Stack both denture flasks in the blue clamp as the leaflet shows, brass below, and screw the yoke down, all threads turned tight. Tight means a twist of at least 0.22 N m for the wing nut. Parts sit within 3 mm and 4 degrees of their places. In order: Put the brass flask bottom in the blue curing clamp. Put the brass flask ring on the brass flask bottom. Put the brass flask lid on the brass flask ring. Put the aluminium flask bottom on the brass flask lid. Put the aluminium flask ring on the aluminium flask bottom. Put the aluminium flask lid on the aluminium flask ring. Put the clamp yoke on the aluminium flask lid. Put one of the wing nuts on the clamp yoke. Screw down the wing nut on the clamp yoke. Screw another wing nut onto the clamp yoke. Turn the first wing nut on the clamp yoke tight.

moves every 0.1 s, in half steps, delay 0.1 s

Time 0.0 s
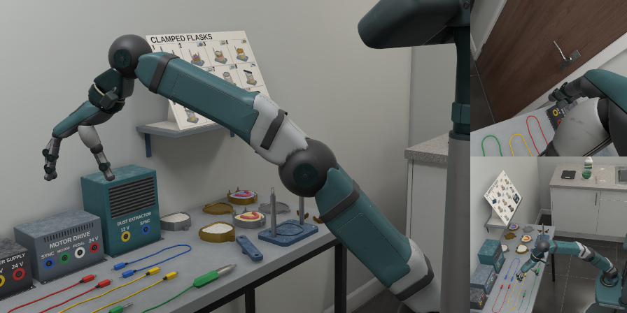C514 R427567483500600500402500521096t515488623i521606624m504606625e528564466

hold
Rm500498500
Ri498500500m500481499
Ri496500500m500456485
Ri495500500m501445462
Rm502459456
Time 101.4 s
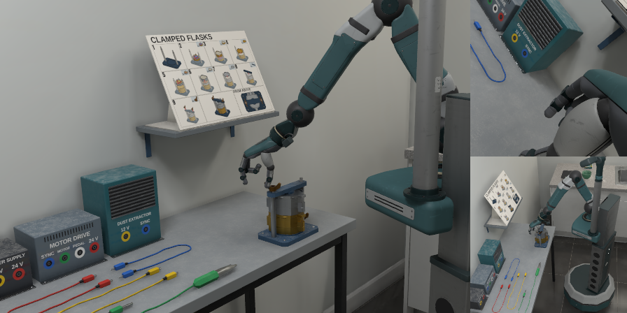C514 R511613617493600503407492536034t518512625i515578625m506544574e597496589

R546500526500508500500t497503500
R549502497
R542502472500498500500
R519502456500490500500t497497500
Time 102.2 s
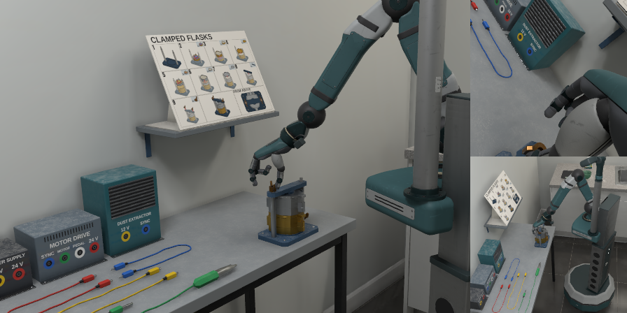C514 R517613613493600503406492534032t512514624i515578625m506544574e601494587

R464500535500506500500t503501500
R489500547500510500500t501503500
R514500549500512500500t498505500
R538500533500510500500
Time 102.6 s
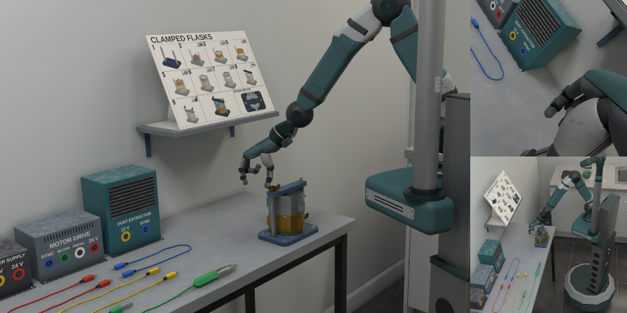C514 R511613619493600503407492536033t517513624i515578625m506544574e596496589

R552500511502506501500t497502500
R546500483502500501500t496500500
R531502463500494500500t496498500
R503502451500488500500t497497500
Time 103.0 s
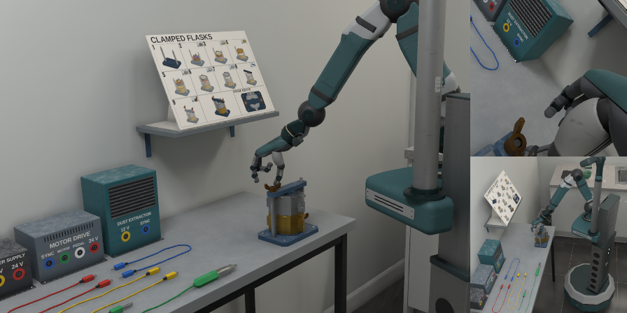C514 R520613620492600503409492540027t515519624i515578625m506544574e601494589

R477500451500488500500t499496500
R458500471500490500500t501497500
R450502496t503498500
R458500523500502500500
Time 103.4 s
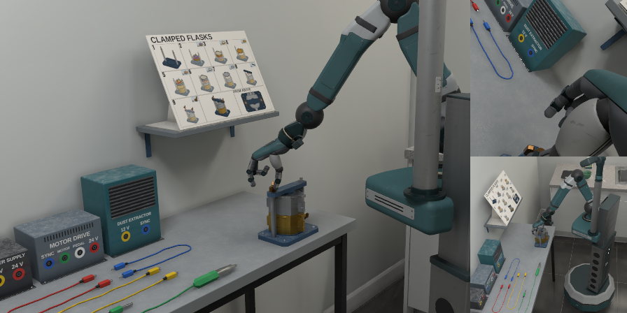C514 R517613613492600503406492534032t511514624i515578625m506544574e600494587

R476500542500508500500t503503500
R505500550500512500500t500504500
R529500545500512500500t498504500
R545500521t497503500
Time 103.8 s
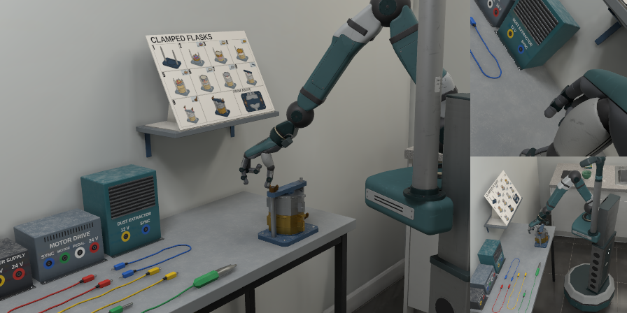C514 R512614621493600503408492539031t518515624i515578625m506544574e596496590

R550502495t496500500
R538502471500496500500
R519502454500492500500t496497500
R490500452500488500500t498496500
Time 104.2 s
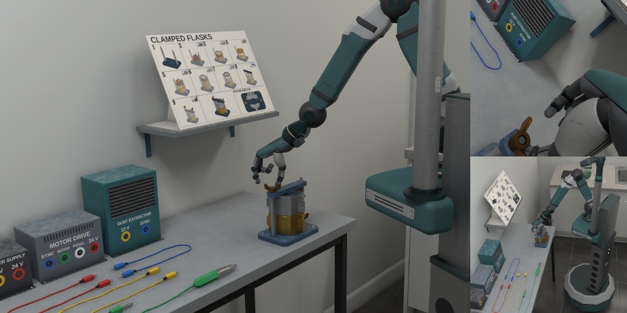C514 R520614620493600503409492540027t515518624i515578625m506544574e601494589

R467500460500488500500
R462502477t502498500
R469500496
R484500502t503501500
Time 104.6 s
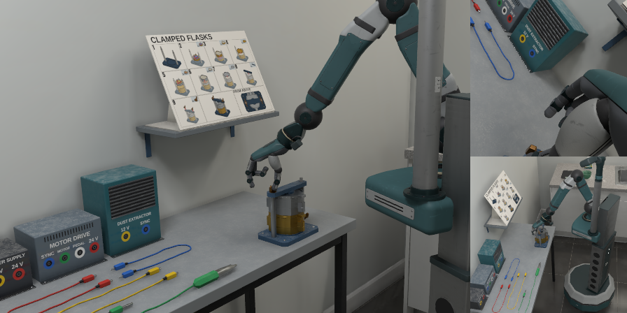C514 R515614613493600503406492533033t512513624i515578625m506544574e599495587

Rt503502500
Rt502503500
Rt502504500
R499496502
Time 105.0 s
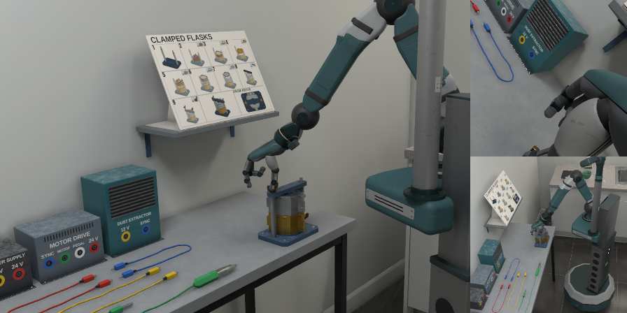C514 R514614613492600503406492533033t515513624i515578625m506544574e598495587

R499476502t501504500
R500458500
R502464501t499503500
Rt499501500
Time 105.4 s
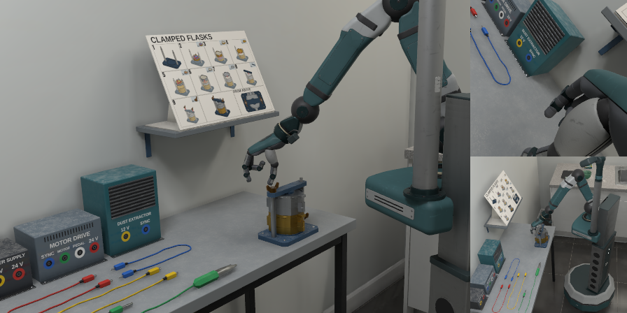C514 R514609613492600503406492533030t517516624i515578625m506544574e601494586

Rt499499500
R498502499
hold
hold
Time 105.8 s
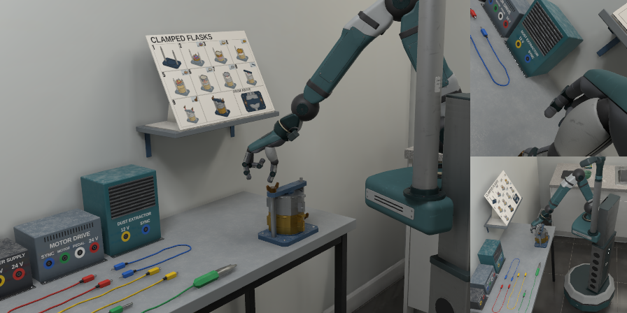C514 R514608613492600503406492533030t516516624i515578625m506544574e603493586

R511488515501504503500t499500500i500499500
R524480532501508503500
R542484555502516505500
R554500573503520508500
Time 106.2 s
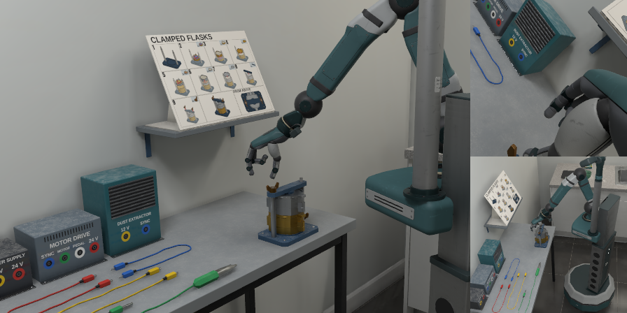C514 R517605617491600504408490537030t515516624i516577625m506544574e605492586

R560508584503524508500
R562510589504526506500
R564510590506526507500
R565512588506526507500
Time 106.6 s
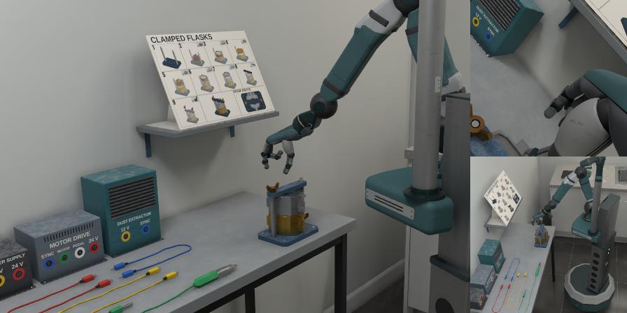C514 R529607633486599508416484552029t515516624i516577625m506544574e609491588

R563520587506526507500
R560532584507524505500
R551554574507520505500
R542576559505516504500
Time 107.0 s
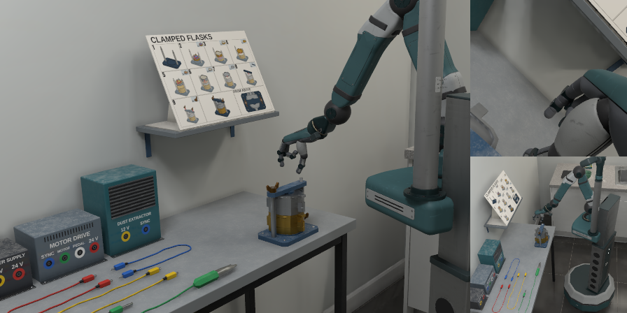C514 R540612650483598514427478565029t515516624i516577625m506544574e610492594

R536590548504514502500
R532594544504512502500
R529596540504512502500
R526594535503510503500
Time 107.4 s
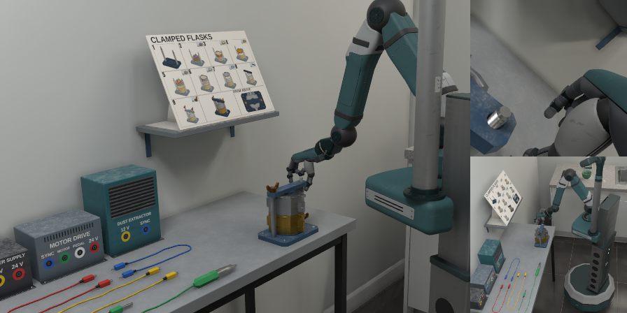C514 R547630659483597518434475571029t515516624i516577625m506544574e599501609

R521580526504508502500
R516560518
R507532509502502501500
R503512503
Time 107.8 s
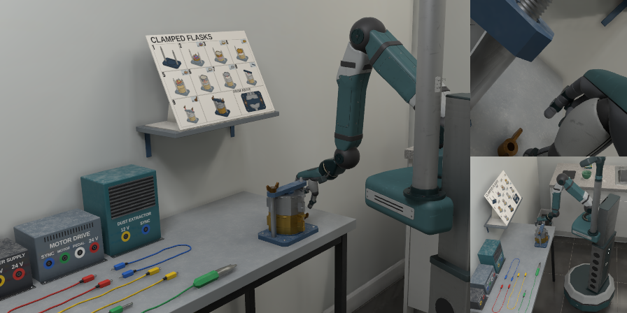C514 R551645664483596520437474573029t515516624i516577625m506544574e591514622

hold
hold
R503510499
R501522498
R499526497
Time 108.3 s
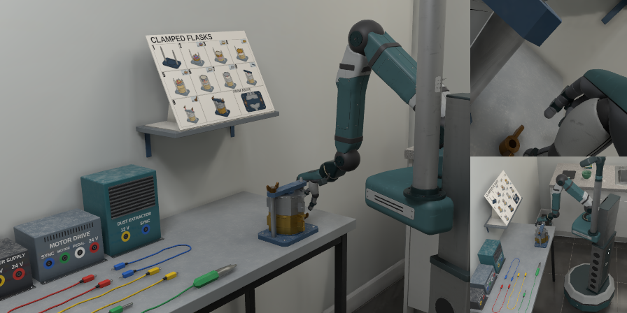C514 R551646664483596521438473573029t515516624i516577625m506544574e590516624

R495522496500498500500
R490512487500496500500
R484504480500494500500
R480500481500494500500
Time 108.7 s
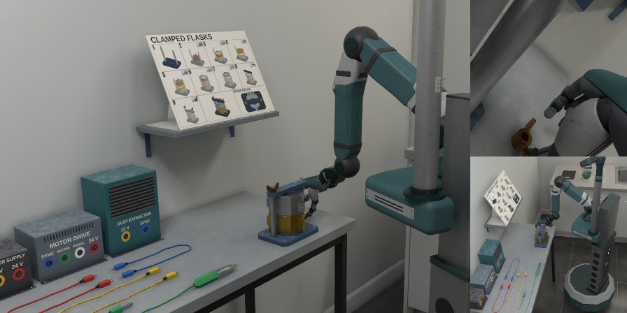C514 R550651663483596520437473573029t515516624i516577625m506544574e587520626

R478498484500494500500
R485488489500496500500
R494478493
R502472496
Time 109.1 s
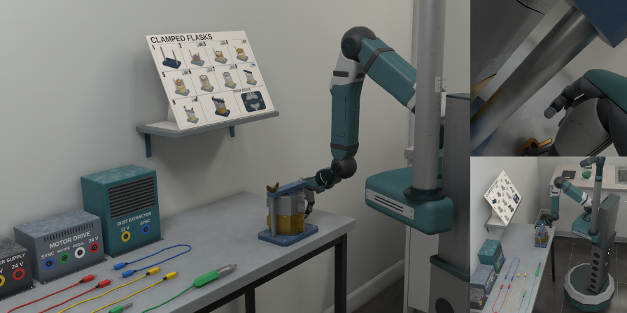C514 R546650660482596520434473570030t515516624i516577625m506544574e586519624

R503474499
R502484501
hold
hold
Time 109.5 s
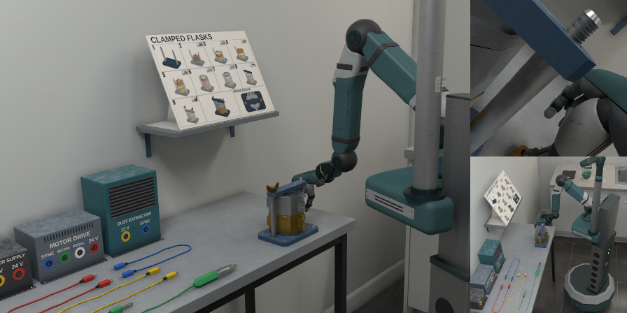C514 R546645660482596520434473570030t515516624i516577625m506544574e588515621

R500500500
R500498500t500505500i499496500
R502494501496498494500
R504492500491498485500i500496500
R504496500485496479500t501503500i501497500
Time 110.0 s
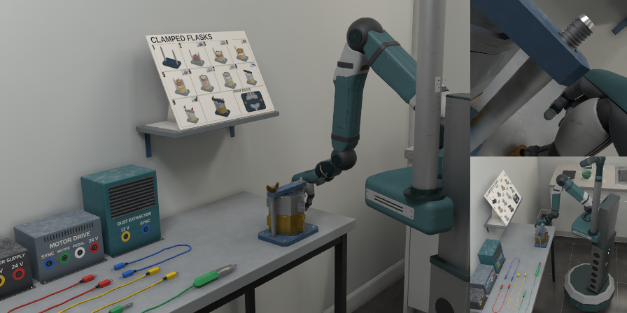C514 R547644660484597518433476570024t515520624i515574625m506544574e589514621

R504504500481496477500t501513498i502487498m500500498
R504510502484496480500t500504499i500496499m500499500
R504514502489496485500t501512497i501488497m500500498
R504510500493498491500t500495501i499506501m500500501
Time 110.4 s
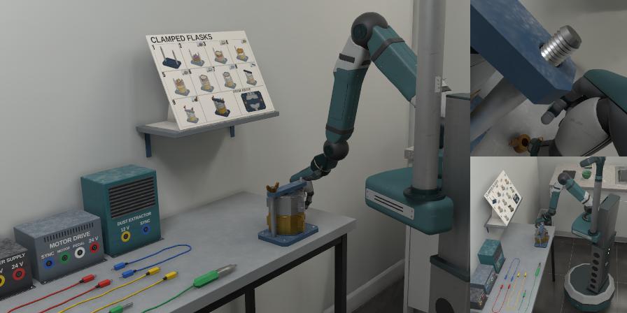C514 R548646659498600507429494570012t515527623i516566624m506543573e591511618

hold
Rt499492502m500500502
hold
R500502500
